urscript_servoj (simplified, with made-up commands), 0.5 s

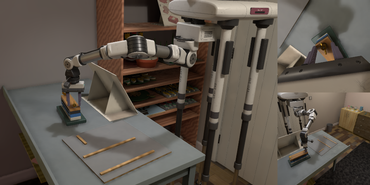R joints -18 107 116 79 -113 -69 -121, 815 -175 114, 0 0 -100, 93 -37 0, 46. Torso joints 681. Base. Camera 1135 1133 677, -45 -82 -35, -88 47 3
servoj([-0.3115, 1.8628, 2.0196, 1.3736, -1.9643, -1.2130, -2.1139])
rq_move(148)
set_torso([0.681])
set_base([0.000, 0.000, 0.0000])

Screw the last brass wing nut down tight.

servoj([-0.3118, 1.8619, 2.0196, 1.3722, -1.9643, -1.2133, -2.1125])
rq_move(232)
set_base([0.000, 0.000, 0.0001])
